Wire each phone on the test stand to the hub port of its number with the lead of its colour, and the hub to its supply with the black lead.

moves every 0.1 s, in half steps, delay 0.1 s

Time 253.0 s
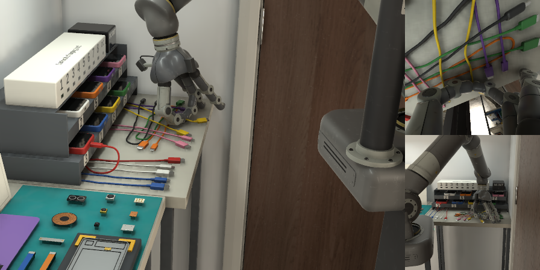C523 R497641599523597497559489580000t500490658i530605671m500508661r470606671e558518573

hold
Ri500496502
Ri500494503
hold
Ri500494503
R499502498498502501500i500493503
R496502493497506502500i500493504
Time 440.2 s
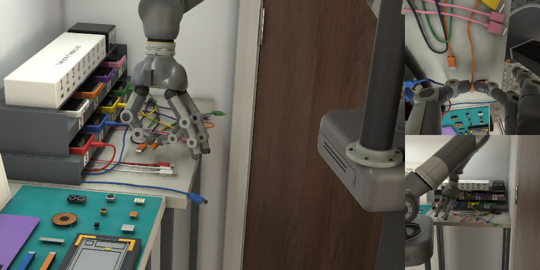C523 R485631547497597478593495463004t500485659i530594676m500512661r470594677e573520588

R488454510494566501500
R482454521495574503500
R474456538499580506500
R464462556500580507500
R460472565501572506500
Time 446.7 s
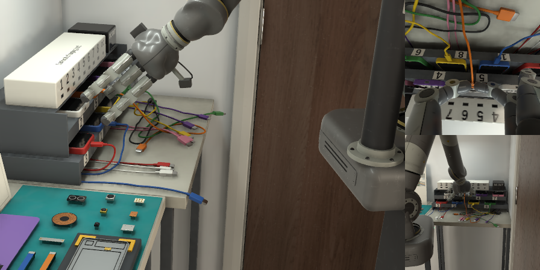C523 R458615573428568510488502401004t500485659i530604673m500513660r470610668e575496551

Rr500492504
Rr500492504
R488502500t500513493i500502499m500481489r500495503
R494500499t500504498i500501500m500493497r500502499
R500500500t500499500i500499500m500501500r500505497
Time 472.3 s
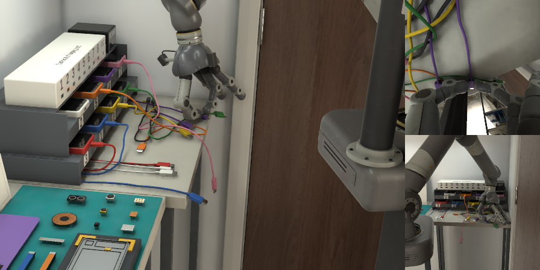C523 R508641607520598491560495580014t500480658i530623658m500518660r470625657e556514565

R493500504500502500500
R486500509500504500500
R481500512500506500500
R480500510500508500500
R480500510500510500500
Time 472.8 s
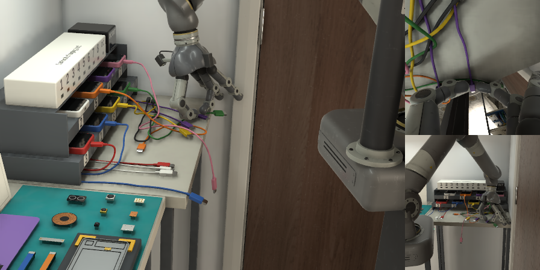C523 R505641609520598491563495578014t500480658i530623658m500518660r470625657e554516566

R484500508500508500500
R492500505501504502500
hold
R508500497500496500500
R515500493500492500500
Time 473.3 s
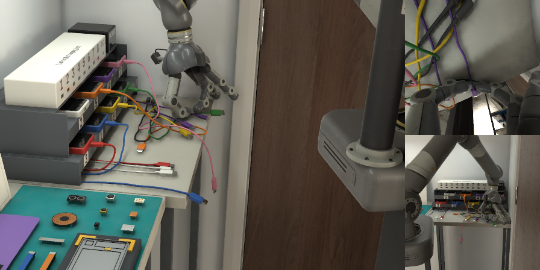C523 R502641610519598490566495575014t500480658i530623658m500518660r470625657e553517566

R516500492500488500500
R516500492500488500500
R508500495
R503500498
hold
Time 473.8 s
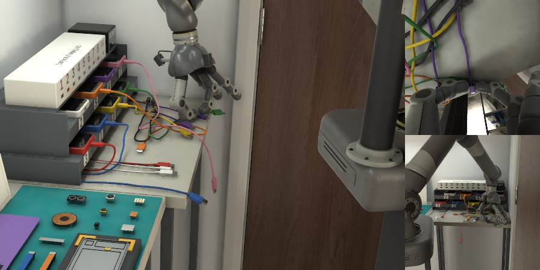C523 R506641609519598492560495580014t500480658i530623658m500518660r470625657e555515565

hold
hold
hold
hold
R502498499500492500500t500505500m500495500
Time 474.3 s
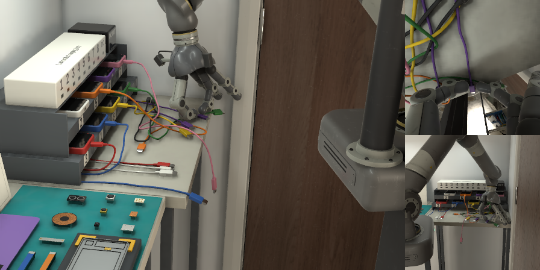C523 R506641609520598492560495580014t500480658i530623658m500517660r470625657e555515565

R502496499500486500500
R502498499500490500500m500495500
Rt500504500m500495500
R501500502t500499500m500499500
Rt500504497i500499500m500491495r500497503
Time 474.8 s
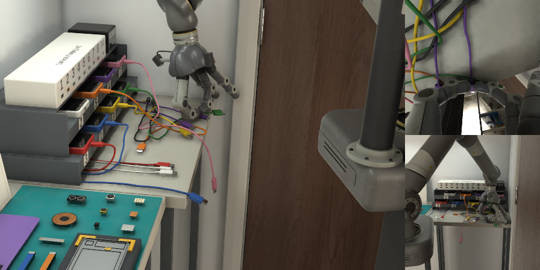C523 R506641609520598493555495584005t500484658i530623658m500513661r470625657e555515565

Rt500509494i500496503m500483489r500493506
Rt500513491i500493506m500478485r500493506
R500502500i500493505m500479486r500492506
R500504500t500515491i500494504m500478486r500492506
R500506500i500494504r500492506
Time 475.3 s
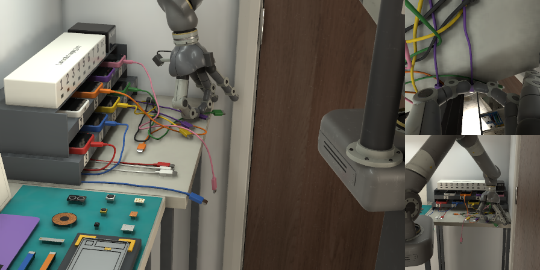C523 R506641609520598493555495584005t500484658i530615665m500512660r470616664e555515565

Ri500492505r500492505
Rr500492505
Ri500492505r500492505
Rt500515490i500492505r500492505
hold
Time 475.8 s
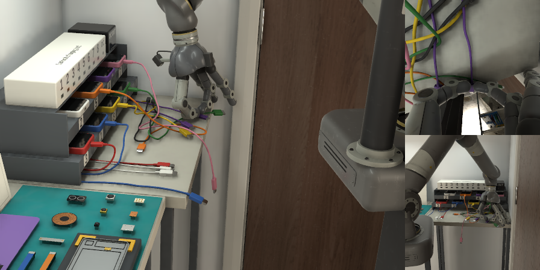C523 R506641609520598494555494583005t500484658i530612667m500512660r470604672e555515565

hold
hold
Ri500492505
hold
hold
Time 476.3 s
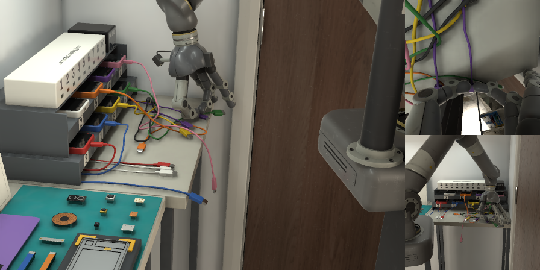C523 R506641609520598494555494583005t500484658i530612667m500512660r470600675e555515565

hold
hold
hold
R501502497
R501496497
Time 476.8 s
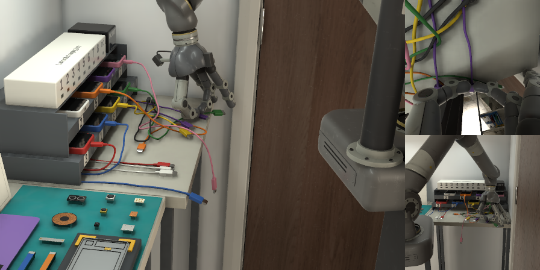C523 R506641609520598494555493583005t500484658i530611667m500512660r470600675e555515565

R503490498i500492505
R505486497i500492505
R509480492498496497500i500492505
R516476488500488488500
R514480489501488487500
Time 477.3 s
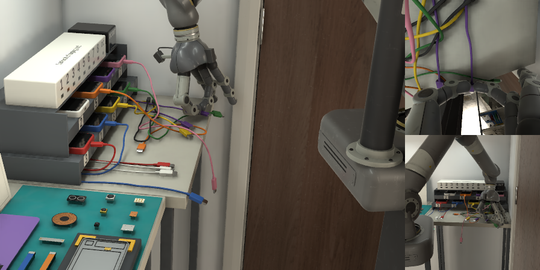C523 R508637608523597494552493585005t500484658i530601674m500512660r470600675e556512563

R507492493502494492500
hold
hold
hold
R512492490501492494500
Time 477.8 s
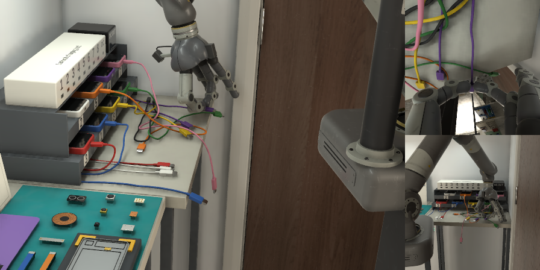C523 R509635607528596496548490587004t500484658i530599675m500512660r470600675e556512561

R525482480500484488500
R530472469503470486500
R528468466508456486500
R515466467513440494500
R499466472514426503500
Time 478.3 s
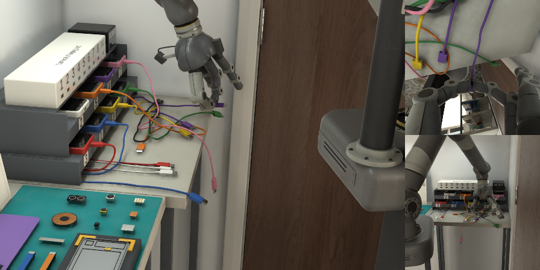C523 R516629600536593509521482596004t500484658i530599675m500512660r470600675e560504551

R490466476511418510500
R486466481510414512500
R480466487507412515500t500516489m500478487
R475468490501414513500
R472474496497420511500
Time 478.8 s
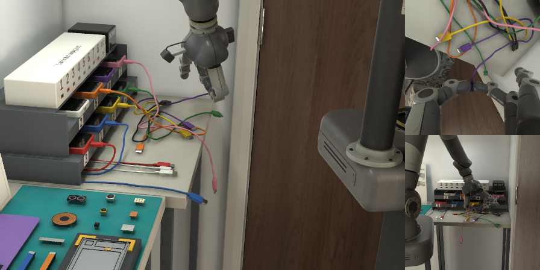C523 R511620595505593536447472580004t500484658i530599675m500512660r470600675e579492540

R469478500496428509500
R472480504497434507500
R473484503498440504500
R473486505497444502500
R473486505498444501500
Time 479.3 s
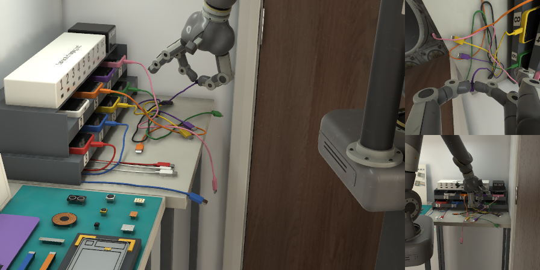C523 R503614595478593528410469532004t500485658i530599675m500512661r470600675e588489541

R471486506500440500500
R468486506502436499500
R464488506506432499500
R462490507509426499500
R460492508511422498500
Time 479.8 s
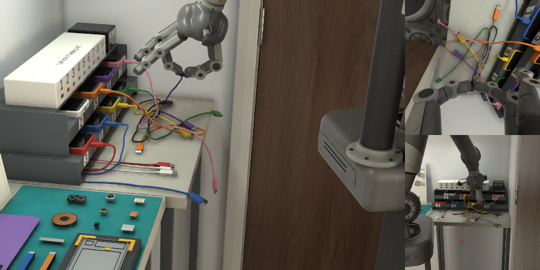C523 R493611596467593514408471473004t500485658i530599675m500512661r470600675e590491551

R456494509515418493500
R453496508518416491500
R455500507521422492500
R459504509524430492500
R462506507522440493500
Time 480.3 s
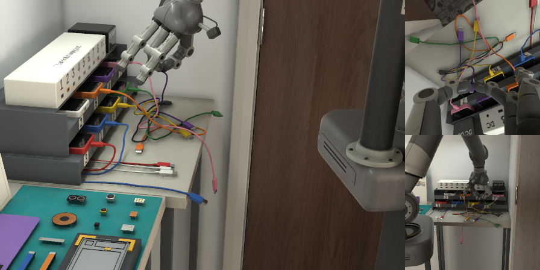C523 R481610598467594504452487413004t500485658i530599675m500512661r470600675e585499566

R465506505519450493500
R469506503514460491500
R475504502509472492500
R487502501507488496500
R497500499
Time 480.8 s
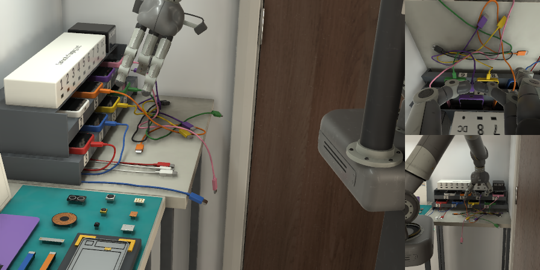C523 R473611599473596505489502401004t500485658i530599675m500512661r470600675e578504570

R500498500500500500500
R501500502
hold
hold
Rt500515490i500509495m500477485r500508495
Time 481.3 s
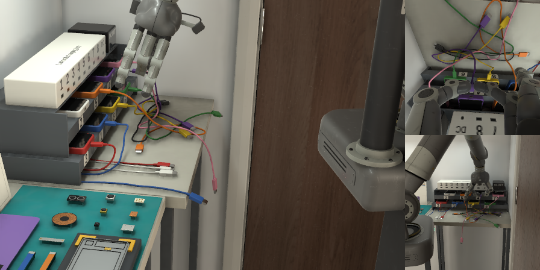C523 R473611599473596505490503401004t500485658i530599675m500512661r470600675e578504570

Ri500514492r500514492
Ri500513491r500513491
Ri500510493r500513491
Ri500509493r500511491
Ri500512491r500512490
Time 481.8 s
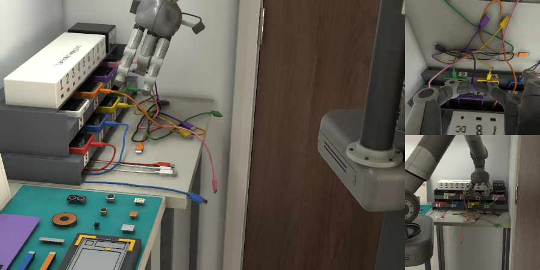C523 R473611599473596505490502401004t500485658i530614666m500512661r470616665e578504570

Ri500510492r500509492
Ri500508493
hold
hold
R489506502500498500500
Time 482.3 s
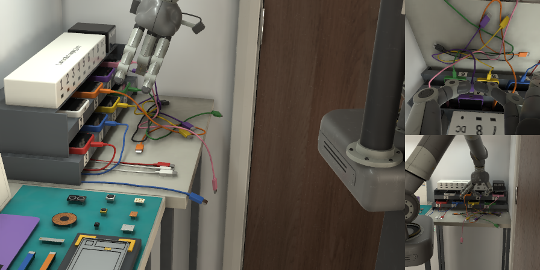C523 R473611599473596505490502401004t500485658i530625657m500512661r470626656e578504570

R479512504500496500500
R474518504500496500500
R477516505500496500500
R477510505
R477504505501498502500
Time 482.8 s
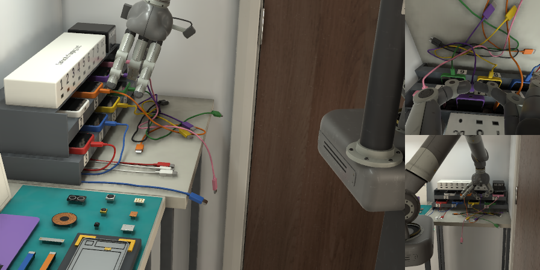C523 R467615600473596504493502400004t500485658i530625656m500512661r470626655e573509574

R479502501
R484500501
R489498502
R494498501501500502500
R497500499503502512500
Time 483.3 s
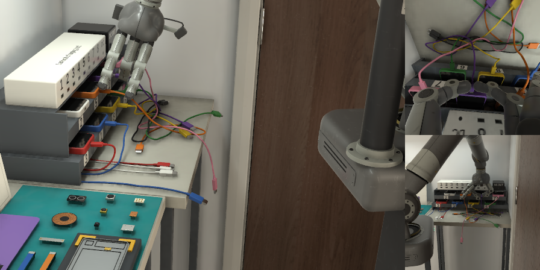C523 R463615601472596504493503400004t500485658i530625656m500512661r470626655e570510575

R497500499503502524500
R499498498504502533500
R499500498506504539500
R499498498506506543500
R499498498508506542500
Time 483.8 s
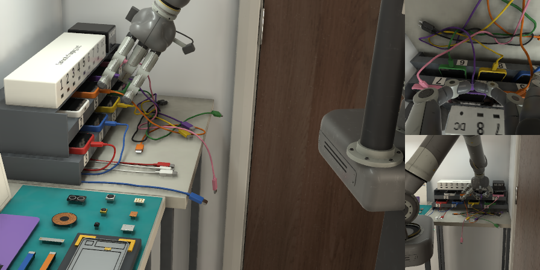C523 R463616600444582510488504401004t500485658i530625656m500512661r470626655e582504574

R499500498506504536500
R499500498506504529500
R498500501503504517500
hold
hold
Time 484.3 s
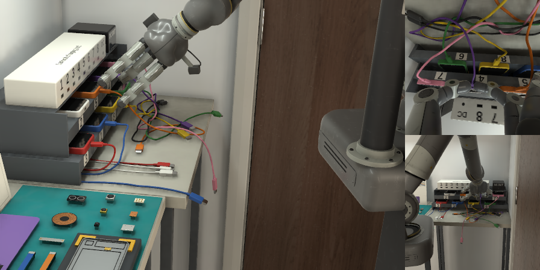C523 R463615600428568515484505401004t500485658i530626656m500512661r470626655e583502570

hold
R494500501t500503498i500499501m500494497r500498502
R492500503500498500500t500509495i500496504m500486492r500494505
R488502503t500514492i500492507m500478486r500493506
R484502505497498499500t500516491i500491508m500475484r500493506
R482502504497496499500t500516490i500492507r500492506
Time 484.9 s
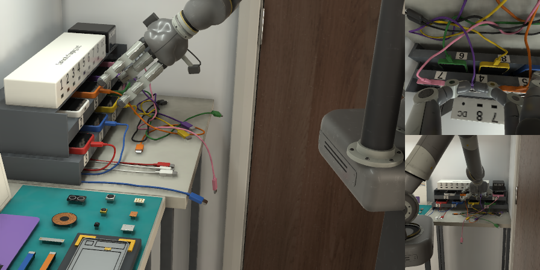C523 R462615600428568514485504401004t500485658i530621660m500512660r470621660e584503573

R482502504497496499500i500491507r500492506
R483502503498498501500i500491506m500476484r500492506
Ri500492505r500492505
Ri500494504r500492505
Ri500492505r500492505
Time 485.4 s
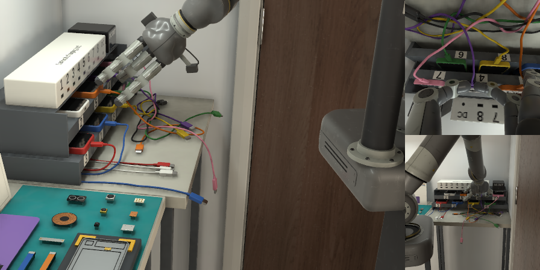C523 R461615600427568511487503401004t500485659i530611668m500512660r470609669e585505576

Ri500492505r500492505
Ri500492505r500492504
R487502501
Ri500494503r500495502
Rr500496502
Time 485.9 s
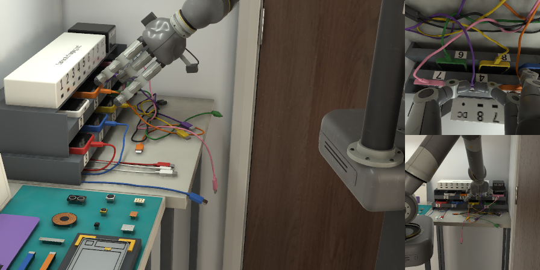C523 R461615600427568511487503401004t500485659i530605672m500512660r470598675e585505576

Ri500496502m500476485r500498501
R494500501t500511493i500504498m500482489r500506497
R500500500t500503497i500514491m500495496r500517491
R502502499t500496499i500516489m500504499r500522487
R502502499499500498500t500495500i500515489m500506500r500519487
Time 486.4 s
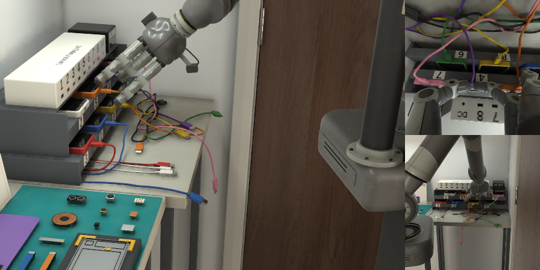C523 R461615600427568511487503401005t500484658i530611668m500512660r470606671e586505576

Rt500495500i500512490m500507501r500513490
R503498501t500497500i500507494m500504501r500509492
R506492499t500499500i500503497m500501500
R511486498i500501499
R513478499497498495500r500501499
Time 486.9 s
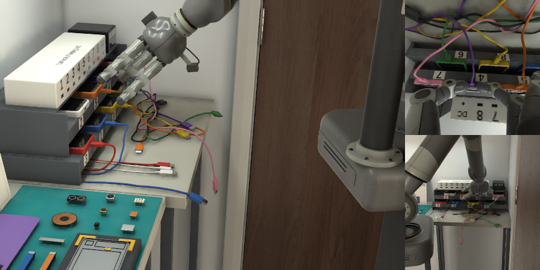C523 R462614600428568511487502401015t500480658i530625657m500518660r470624657e588504576

R517472497495496489500
R520466487493494485500
R522464472490492485500
R517476452491492486500
R508490434492492491500
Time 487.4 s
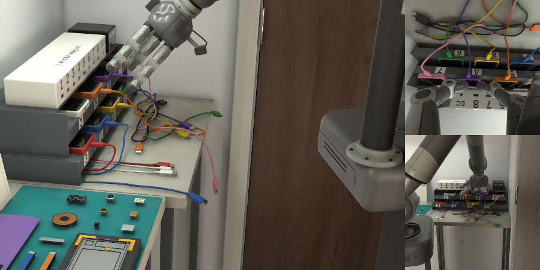C523 R468606596435576504492498400015t500480658i530625657m500518660r470625657e597503578

R502496423492492495500
R502498428493492497500
R502506440496494498500
R497512450497496499500
R493512462
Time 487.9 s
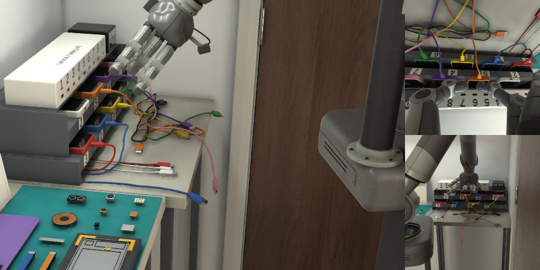C523 R469606577438579496498494400015t500480658i530625657m500518660r470625657e596501574

R496510474
R499506487
R500502496
hold
hold
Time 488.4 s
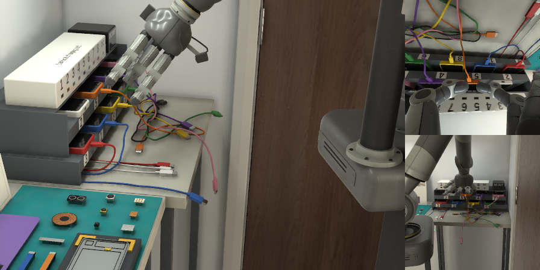C523 R468608572438578495499493400015t500480658i530625657m500518660r470625657e594500572

hold
R490512504502502503500
R483524506503502505500
R477528505501500506500
R477526505503500508500
R481522503501502506500
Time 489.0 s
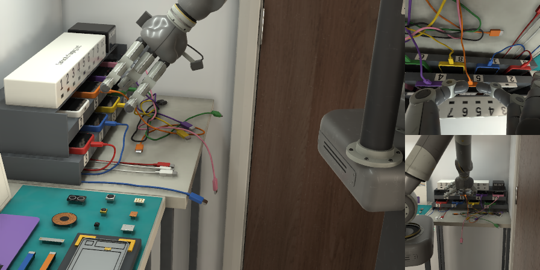C523 R464613573435576497498494400015t500480658i530625657m500518660r470625657e587502572

R487516499500500504500
R494508501
hold
hold
hold
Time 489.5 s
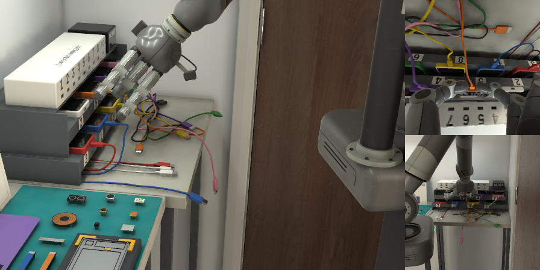C523 R461616573433574497498495400015t500480658i530625657m500518660r470625657e585503573

hold
Rt500504500m500496500
Rt500505500m500495500
Rt500505500m500495500
Rt500504500m500495500
Rt500504500m500495500
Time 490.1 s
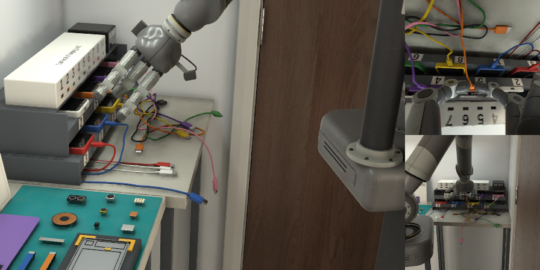C523 R461616573433574497498495400006t500484658i530625657m500513660r470625657e585503573

Rt500504500m500495500
Rt500504500m500495500
Rt500504500m500495500
Rt500505500m500495500
Rt500505499m500495499
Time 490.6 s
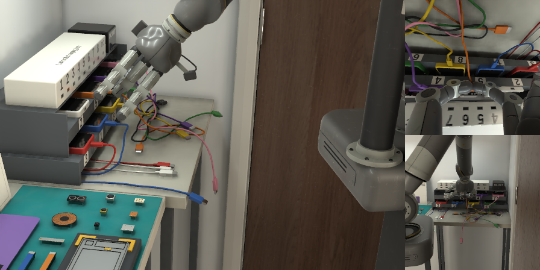C523 R461616573433574497498495400000t500488659i530625657m500508661r470625657e585503573

Rt500501498m500497498
Rt500507495i500497503m500488493r500497503
Rt500512491i500493506m500480486r500494505
R496500498t500516489i500493506m500475482r500493506
R493498497i500492506r500492506
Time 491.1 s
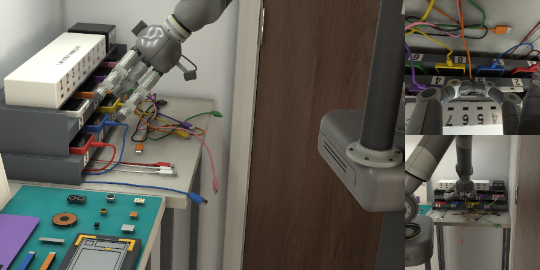C523 R461616573433574497498495400000t500489659i530621660m500507661r470621660e585503572

R489498497i500492506r500492506
R487500499i500492506r500492506
R485500498i500492505r500492505
R483498499i500492505r500492505
Ri500492505r500492505
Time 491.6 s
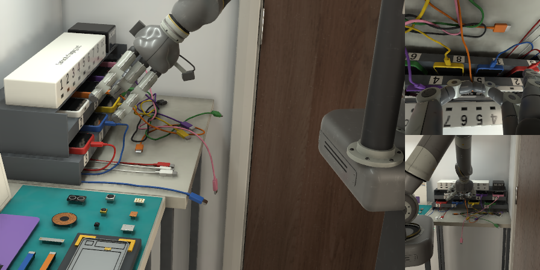C523 R460616572433574497498495400000t500489658i530609669m500507661r470609668e583503572

Ri500492505r500492505
Ri500493504r500492505
Ri500496502r500493504
hold
Ri500498501
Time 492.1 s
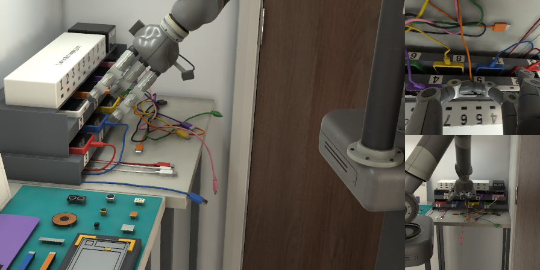C523 R460615572433574497498495400000t500489658i530599675m500507661r470598675e583503572

R488502500t500515490m500476483r500499500
R494500499t500509493i500505497m500484488r500507496
R500500500t500499498i500515491m500499496r500519488
R500500500t500491499i500523484m500510499r500523485
Rt500490500i500520486m500512500r500521485
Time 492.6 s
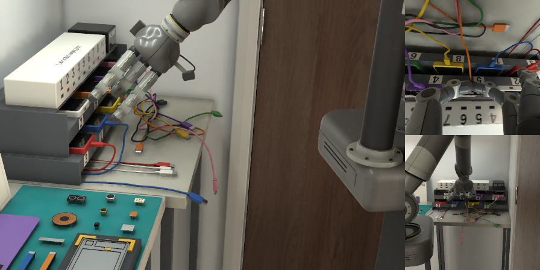C523 R460615572433574497499495400000t500487657i530611668m500509659r470612667e584502572

R500500500t500490501i500514489m500512501
Rt500495501m500506501
R507494500i500502498m500501500
R511486498
R521472499500500488500
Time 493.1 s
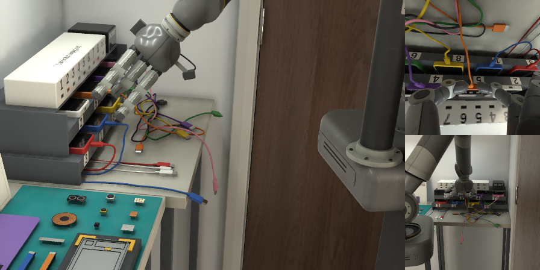C523 R461614572433574497498495400017t500478658i530623658m500519660r470624657e586502571

R534464498498502478500t500501500i500502498
R553466495496502472500
R571476493494504468500
R592494496494508468500e536476468
R606514495494510471500e536474463
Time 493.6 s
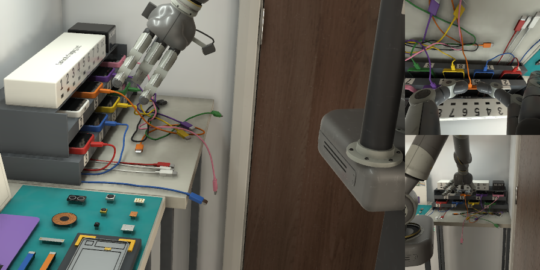C523 R479608571453588497493493401016t500479658i530622659m500519660r470624657e596496566

R612530494493510474500e535480469
R609544497492512476500e529486475
R600558498493512481500e518492484
R588566497496510486500
R572564498498508489500
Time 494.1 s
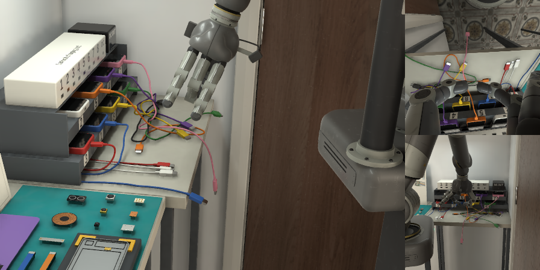C523 R507621571470595496481490402016t500479658i530622659m500519660r470624657e603492560

R558554499497508492500
R544542498499508494500
R533532500
R516516499501502497500
R504504500
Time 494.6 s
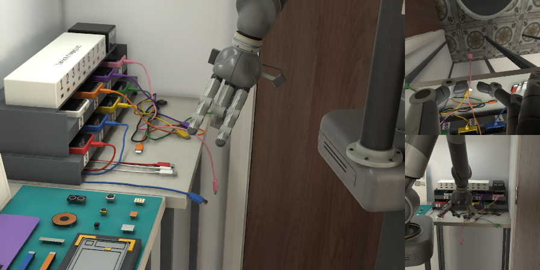C523 R518632571474596497476490404016t500479658i530622659m500519660r470624657e602493561

hold
hold
hold
R499512503502498511500
R498524501503496524500
R498532501506496532500
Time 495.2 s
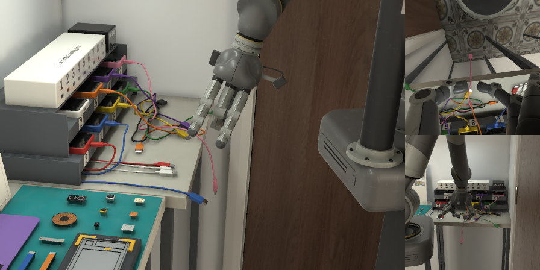C523 R517633571469595497477490403016t500479658i530622659m500519660r470624657e603493563

R497536502506496536500
R490538499506496532500
R488538500503496524500
R487534499503498512500
R487526501501500506500
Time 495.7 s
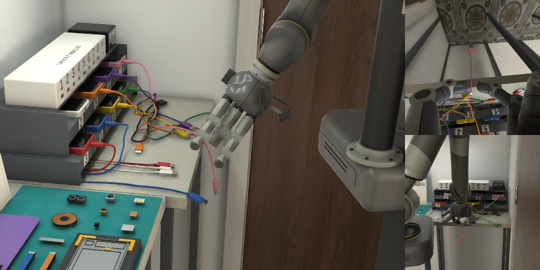C523 R514643571446584499484488402016t500479658i530622659m500519660r470624657e597498571

R487518501
R491514501
R497508499
hold
hold
